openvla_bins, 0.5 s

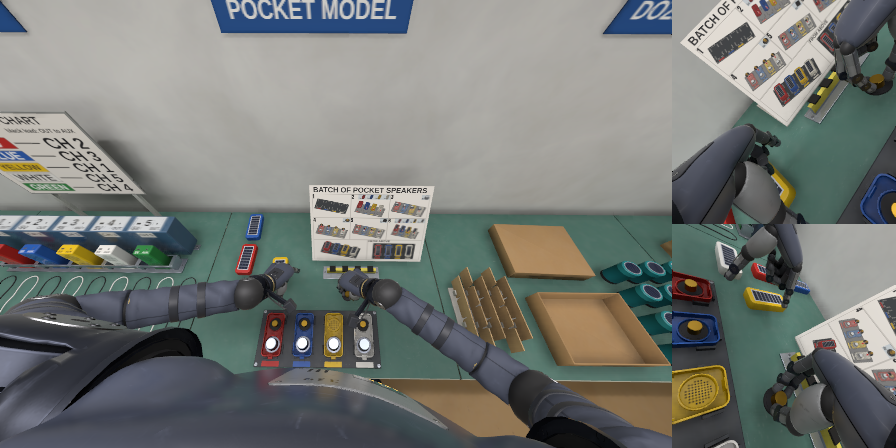R 40 231 742, -1 58 81, -70 -59 41, 11, tips 15 34 125, 24 60 126, 7 60 125, -10 40 62, -21 40 56. L -154 203 740, 0 58 82, -40 75 -53, 72, tips 15 12 123, 15 -105 124, 7 -44 74, -10 -40 66, -21 -39 59. Base. Camera 802, 0 -58 -81

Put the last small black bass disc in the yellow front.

94 179 96 128 128 128 0 129 128 128 127 128 128 128 128 128 128 128 125 127 129 125 128 128 128 128 128 128 189 128 128 128 128 128 128 128 128 128 128 128 128 128 128 128 128 128 128
